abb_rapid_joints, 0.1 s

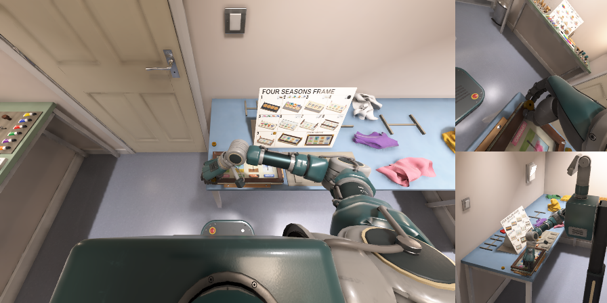R joints 42 34 -81 109 67 -53 -38, 325 61 835, 2 0 -100, -24 97 0, 20, tips 15 29 125, 24 64 125, 6 65 125, -10 40 66, -22 39 60. Torso joints 792. Base. Head 0 62. Camera 118 -3 1495, 47 0 -88, 0 -100 0
MoveAbsJ [41.6,33.5,-81.2,108.6,67.0,-53.3,-38.0], vmax, fine, tool0;
g_MoveTo 19.9;
Set_thumb [14.6,29.2,124.5];
Set_index [23.9,63.7,125.4];
Set_middle [6.3,64.5,125.4];
Set_ring [-9.9,40.5,65.6];
Set_little [-21.7,39.5,59.5];
Set_torso [792.5];
Set_base [0.0,0.0,0.0];
Set_head [0.0,61.9];

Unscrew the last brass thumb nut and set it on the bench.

MoveAbsJ [48.1,27.9,-84.6,99.5,85.2,-64.1,-68.3], vmax, fine, tool0;
g_MoveTo 17.2;
Set_thumb [15.2,30.3,124.7];
Set_index [23.8,63.7,125.2];
Set_middle [6.3,60.8,124.6];
Set_ring [-10.0,40.5,64.9];
Set_little [-21.6,39.5,59.6];
Set_base [0.0,-0.1,0.0];
